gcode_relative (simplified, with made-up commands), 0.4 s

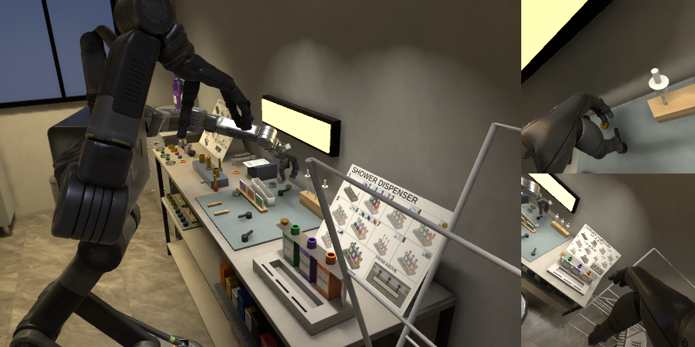R 322 -343 548, 0 0 -100, 89 45 0, 96, tips 15 -12 123, 21 106 124, 4 106 125, -13 107 122, -28 104 102. L 560 484 99, 0 0 -100, -79 -61 0, 35, tips 15 -22 124, 24 -72 126, 6 -72 125, -10 -40 66, -22 -40 60. Base. Camera 380 -1049 736, 4 93 -37, 100 -5 -2

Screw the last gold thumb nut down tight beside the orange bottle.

T1 G91 G1 X0.3 Y0.4 Z0.0
T2 G91 G1 X7.1 Y54.3 Z-25.0 A0.0 B-0.1 C14.7 S34.7
